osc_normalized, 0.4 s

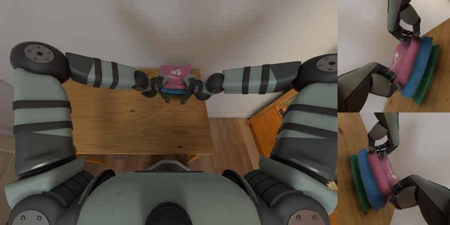R 566 -102 85, 40 -6 -91, 87 35 36, 2, tips 14 34 103, 17 51 105, 3 48 105, -11 43 103. L 577 28 83, 40 2 -91, -83 44 -35, 3, tips 14 -34 102, 18 -50 105, 4 -49 105, -11 -45 103. Base. Head 0 60. Camera 121 0 564, 49 0 -87, 0 -100 0

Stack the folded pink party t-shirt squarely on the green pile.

[-0.037, 0.000, 0.007, 0.000, 0.000, 0.000, 0.99, 0.000, 0.000, 0.000, 0.000, 0.000, 0.000, 0.000, 0.000, 0.000, 0.000, 0.000, 0.000, -0.039, -0.004, 0.010, 0.000, 0.000, 0.000, 1.00, 0.000, 0.000, 0.000, 0.000, 0.000, 0.000, 0.000, 0.000, 0.000, 0.000, 0.000, 0.000, 0.000, 0.000, 0.000, 0.000, 0.000]
